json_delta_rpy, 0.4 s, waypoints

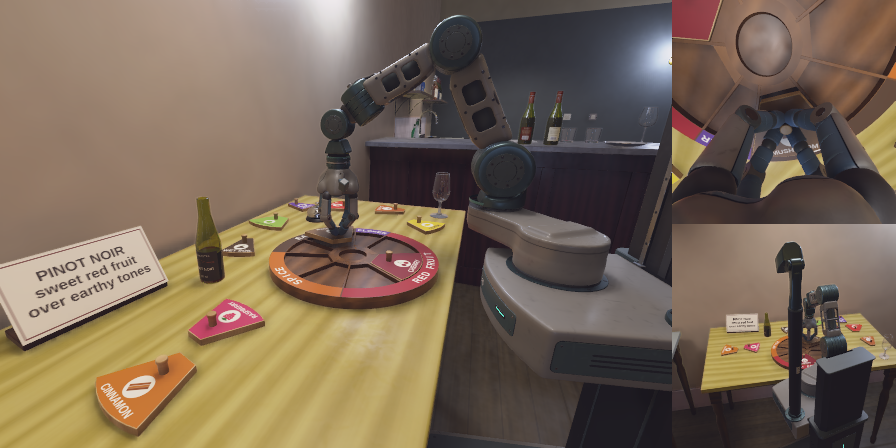R 489 -211 65, 0 -1 -100, 87 -49 0, 7, tips 0 -10 157, 13 0 157, 0 16 157, -12 0 157. Base. Camera 373 599 342, 14 -94 -31, -99 -15 0

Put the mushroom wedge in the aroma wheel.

{"arm": {"position": {"x": -2.7, "y": 1.0, "z": -6.3}, "rotation": {"roll": -0.8, "pitch": 0.0, "yaw": 1.3}, "grip": 0.00, "thumb": {"thumb_x": 0.0, "thumb_y": 12.2, "thumb_z": -7.1}, "index": {"index_x": -19.0, "index_y": 2.0, "index_z": -11.0}, "middle": {"middle_x": -1.0, "middle_y": -20.9, "middle_z": -12.0}, "ring": {"ring_x": 20.0, "ring_y": 2.0, "ring_z": -12.0}}, "base": {"forward": 0.1, "left": 0.0, "turn_left": 0.0}}
